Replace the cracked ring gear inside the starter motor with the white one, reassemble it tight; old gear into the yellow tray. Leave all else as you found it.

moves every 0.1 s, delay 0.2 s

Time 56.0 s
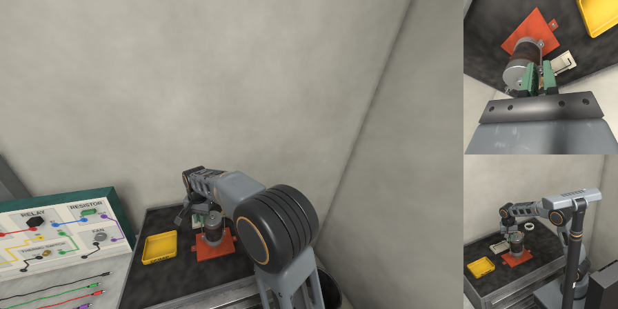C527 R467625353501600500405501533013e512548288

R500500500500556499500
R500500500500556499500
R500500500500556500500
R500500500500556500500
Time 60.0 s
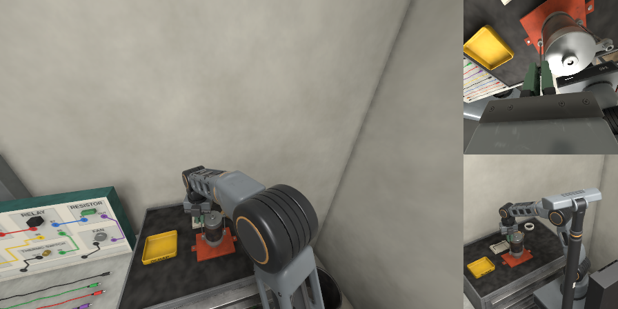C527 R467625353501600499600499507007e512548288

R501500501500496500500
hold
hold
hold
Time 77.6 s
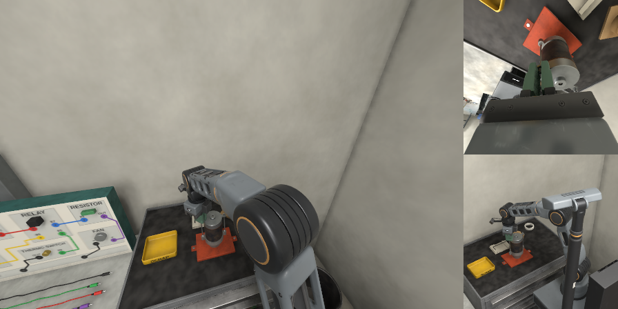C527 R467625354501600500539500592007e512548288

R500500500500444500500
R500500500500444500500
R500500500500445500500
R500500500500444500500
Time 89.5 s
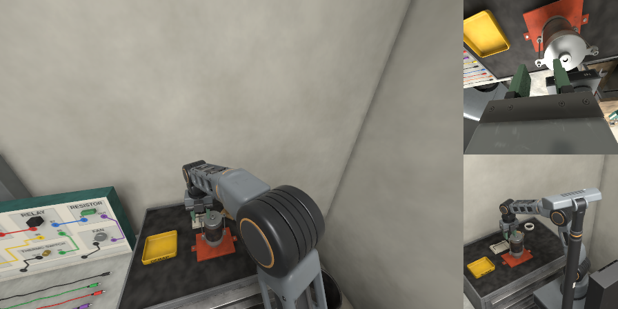C527 R468619354501600500599499512046e514547286

R510497502500532499534
R510498503500532499500
R510499503500532500500
R509500503500532500500
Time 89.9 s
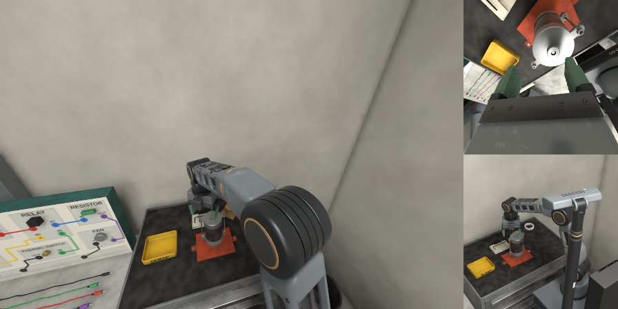C527 R472617355501600500594499466082e515547286

R509501502500532500500
R509503502500532500500
R508504502500531500500
R507506502500531499500
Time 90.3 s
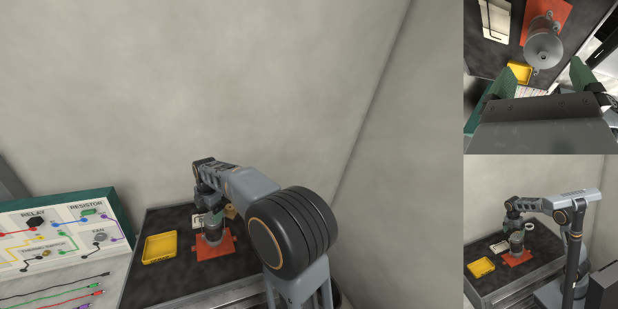C527 R476618356500600500567500426094e517547285

R505507502500526499500
R503509501500519500500
R501516500500511500500
R500524500
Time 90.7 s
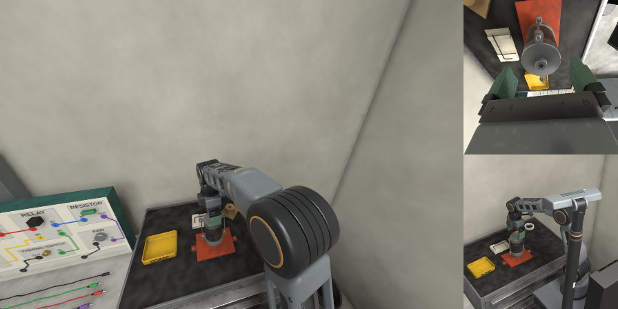C527 R479620357501600500531500405094e517547285

R499531500
R500532500
R500526500
R500517500500500500460
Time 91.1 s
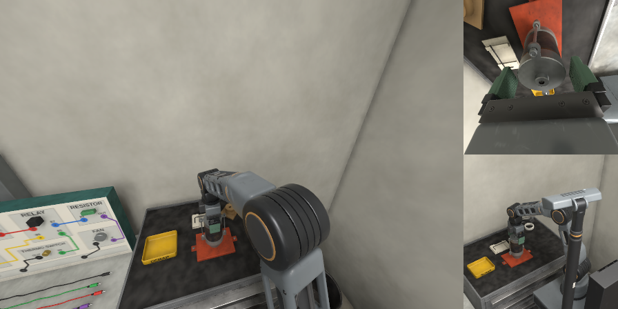C527 R479631356501600500525499403094e516548288

R500508500500500500460
R500502500500500500460
hold
R500499500500500500460
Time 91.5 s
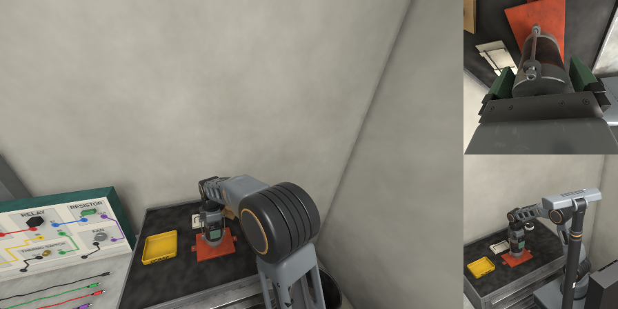C527 R479638356501600500525499403089e514549291

R500500500500500500460
R500500500500500500490
R500500500500500500490
R500500500500500500490
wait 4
R500494500
R500487500
R500474500
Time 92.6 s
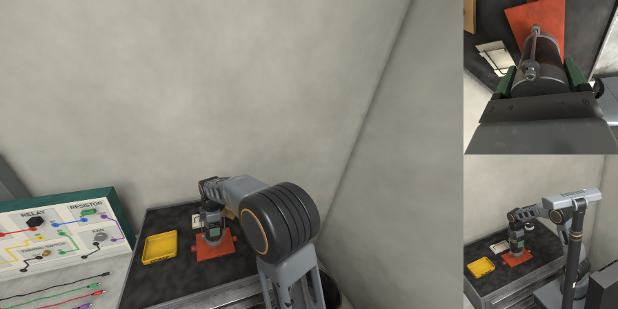C527 R479638356501600500525499403074e514549291

R500463500
R500453500
R500455500
R500458500
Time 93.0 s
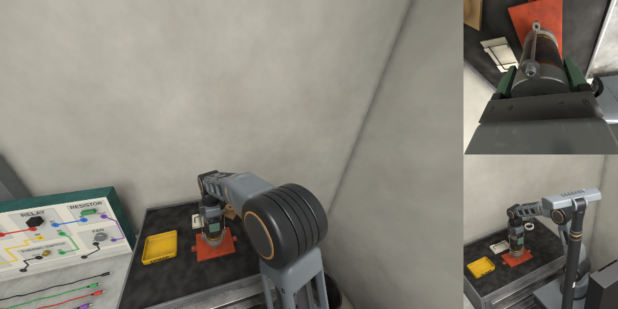C527 R479629356501600500525499403074e516547288

R502461499
R506466499
R512474497
R522488495
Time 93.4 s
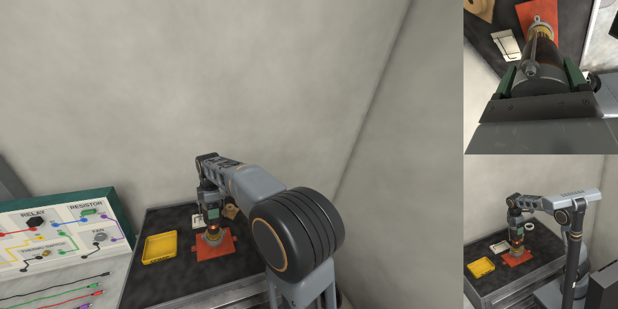C527 R479612356501600500525499403074e518546283

R532501493
R540514492
R543522491
R543528491500500500500
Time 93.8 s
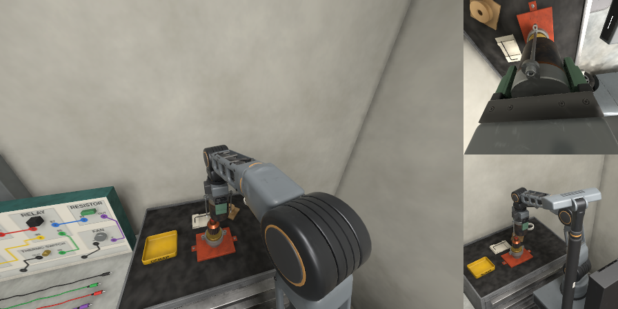C527 R488607354501600500525499403074e523544278

R541532491
R538534492
R536538492
R533540493
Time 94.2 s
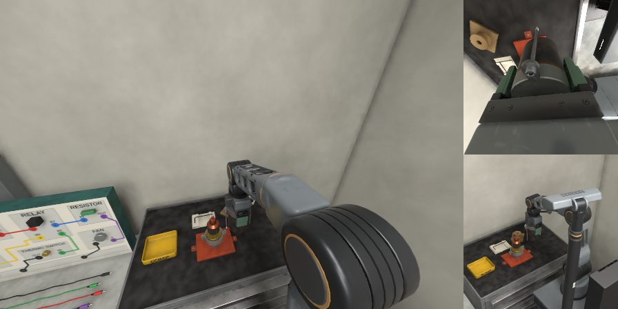C527 R506619351500600500525500403074e527543273

R528541494
R521540496
R514535498
R508525499
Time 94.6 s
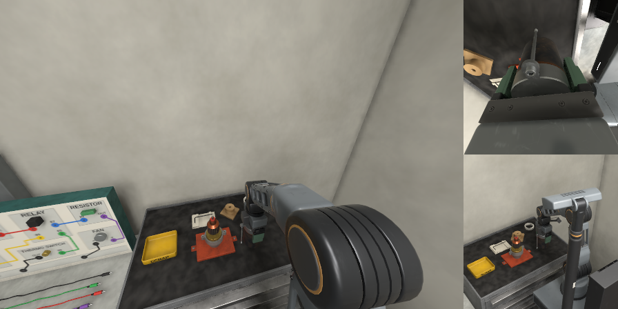C527 R520637347500600499525499403074e528543275

R503514499
R501505499
hold
hold
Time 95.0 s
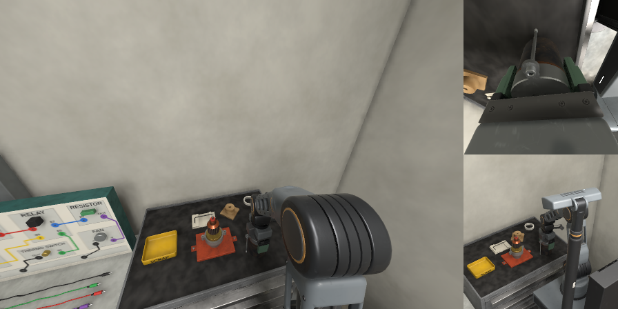C527 R524649346501600499525499403074e528545282

hold
hold
hold
hold
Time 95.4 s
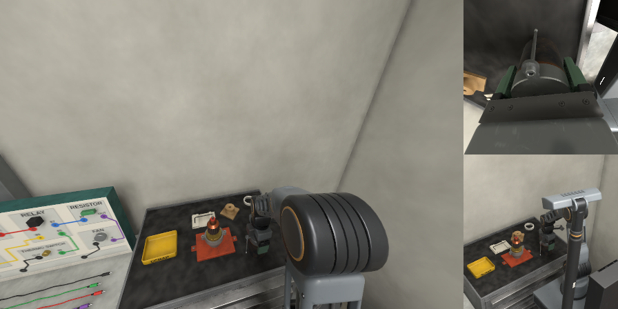C527 R524650346501600499525499403074e528545282

R500500500
R500504500
R500507500
R500508499
R500507499
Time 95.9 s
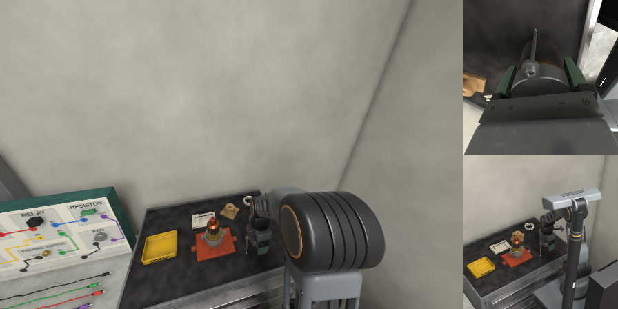C527 R524651347501600499525499403074e528545283

R500505500
hold
hold
hold
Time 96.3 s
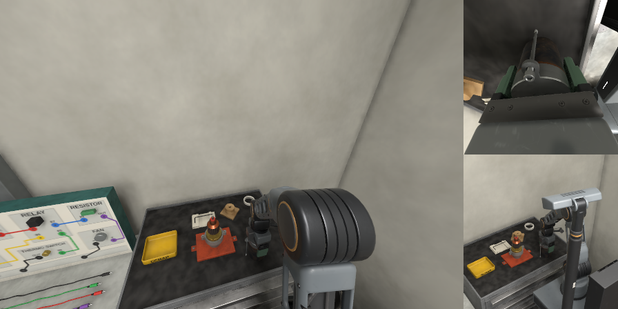C527 R524655347500600500525500403074e528546286

R500503500500500500520
hold
hold
hold
hold
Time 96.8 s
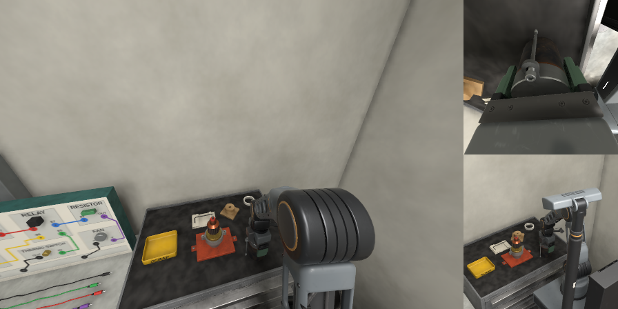C527 R524655347500600500525500403074e528546286

R500500499
hold
hold
hold
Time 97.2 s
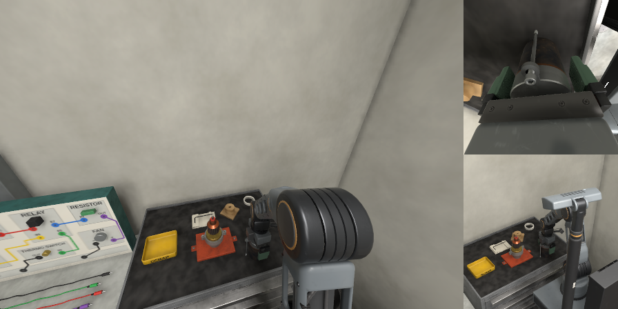C527 R524655347500600500525500403094e528546286

hold
R500494500
R500487500
R500477500
R499469500500500500480
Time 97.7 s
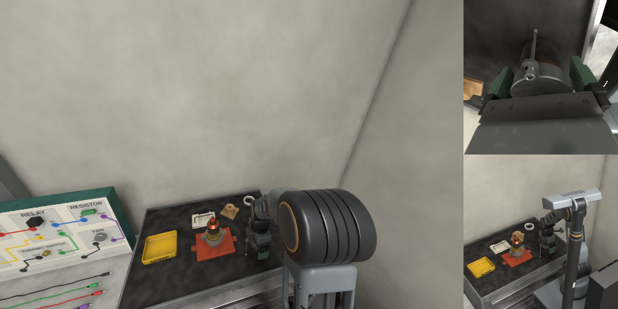C527 R524654346500600500525500403094e528546286

R493468502
R484471503
R472474506499500500500
R461474508
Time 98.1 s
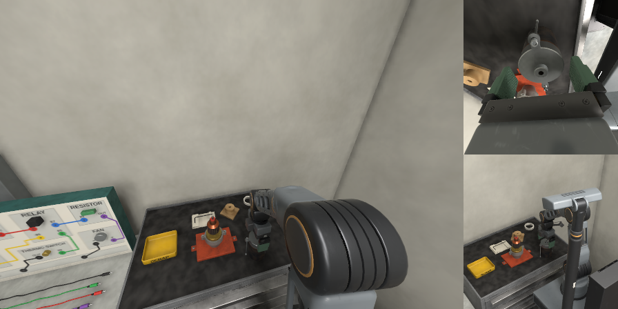C527 R522641347501600500525500403094e528544278

R454476510
R452479510
R450482510
R450485511
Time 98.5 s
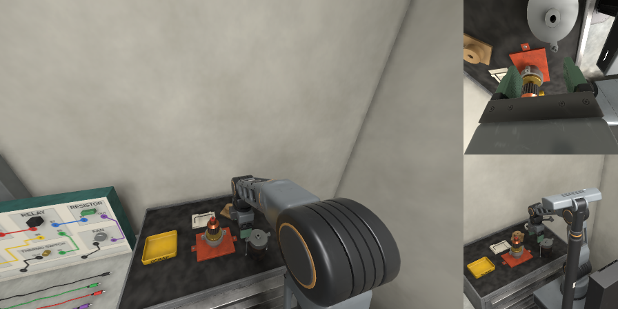C527 R505630351501600499525499403074e526544277

R454491510
R460497509
R473506506
R485514503
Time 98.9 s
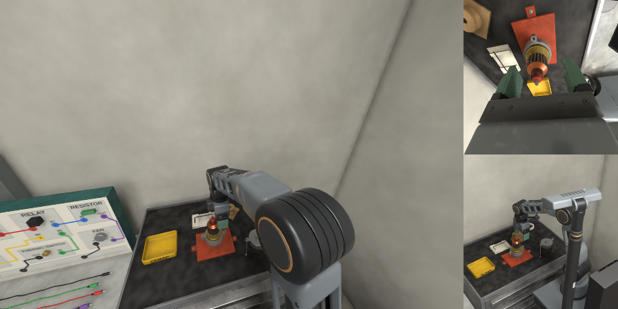C527 R484625355501600499525499403074e520546283

R494523502
R498529501
R500525500
R501516500
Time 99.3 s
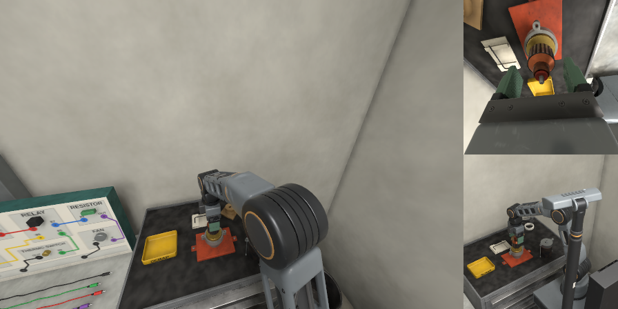C527 R478632357501600499525499403074e516548288

R501507500
hold
hold
R500499500500500500460
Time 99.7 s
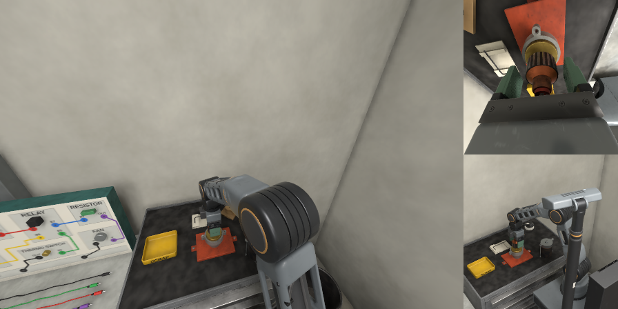C527 R479638357501600499525499403074e514549291

R500499500500500500460
R500500500500500500460
hold
R500500500500500500460
R500500500500500500460
R500500500500500500460
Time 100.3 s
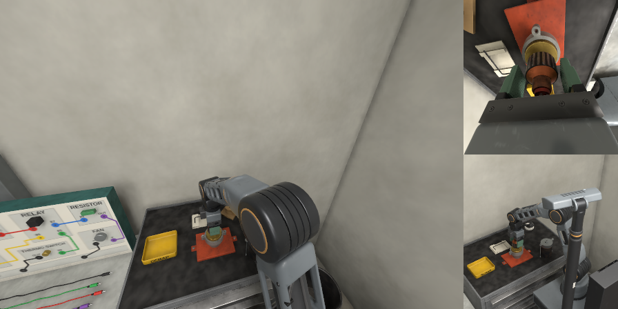C527 R479638357501600499525499403059e514549291

R500500500500500500490
R500500500500500500490
R500500500500500500490
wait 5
R500494500
R500487500
R500475500
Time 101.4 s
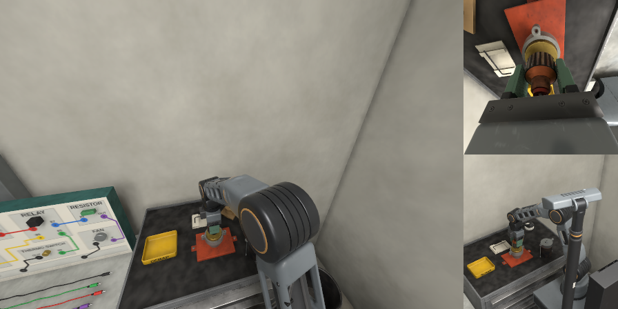C527 R479638356501600499525499403051e514549291

R501469501
R503470508
R506478517
R511487530
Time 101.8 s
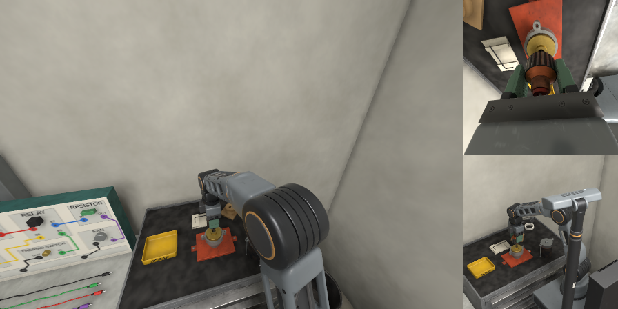C527 R479629357501600499525499403051e516548288

R515494541
R518500548
R519505551
R519509552
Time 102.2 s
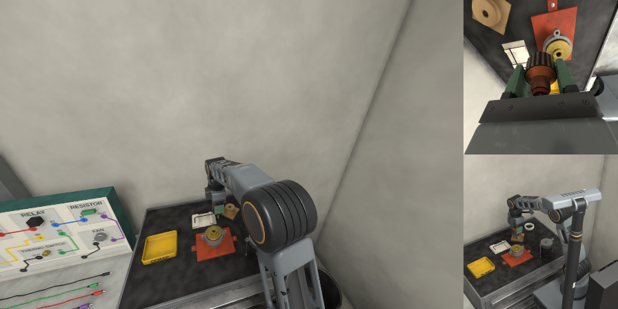C527 R484624371501600499525499403051e515550295

R518512550
R516515543
R513517535
R508514522
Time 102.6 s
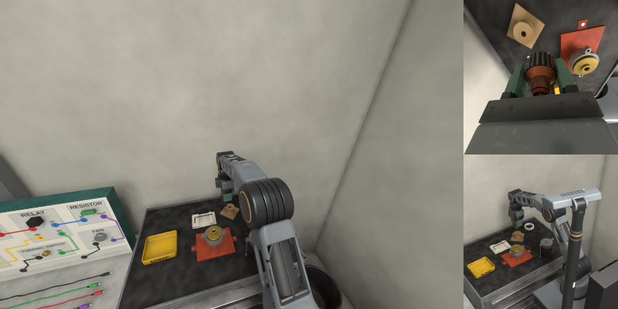C527 R492629392501600499525499403051e514560311

R503510511
R500504503
hold
R500498499
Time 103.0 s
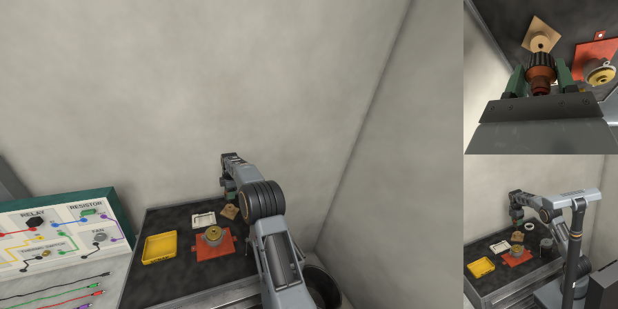C527 R495636401501600499525499403051e515569320

hold
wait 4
R501502500
R502507500
R502514500
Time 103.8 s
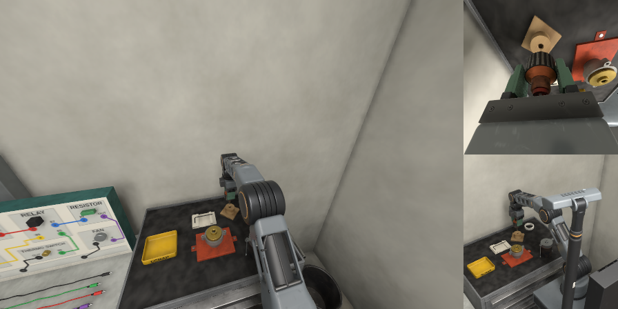C527 R495636401501600499525499403051e514569321

R501518500
R500519500
R500517500
R500512500
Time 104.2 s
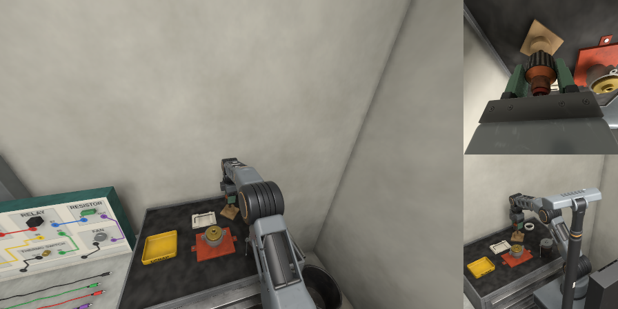C527 R495643401501600499525499403051e514570322

R501507499
R500502500
hold
R500498500
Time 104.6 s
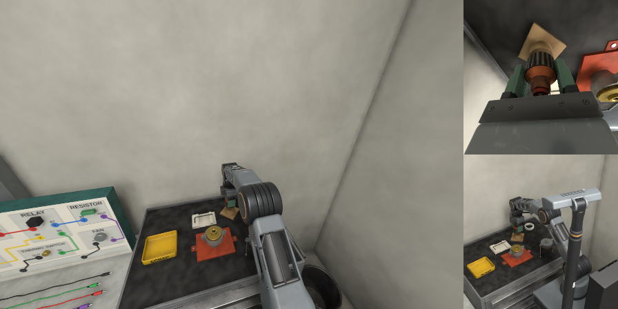C527 R495649401501600499525499403051e514572323

hold
R500500499500500500523
hold
hold
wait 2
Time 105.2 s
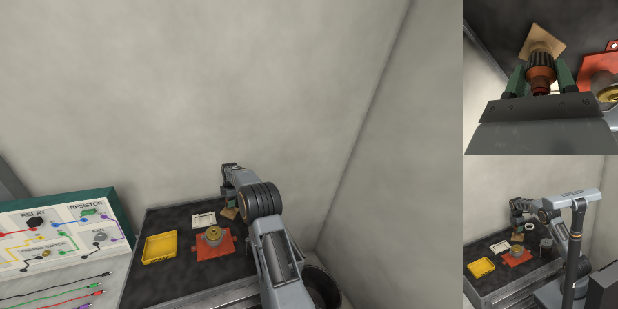C527 R495649401501600499525499403051e514572323

hold
hold
hold
hold
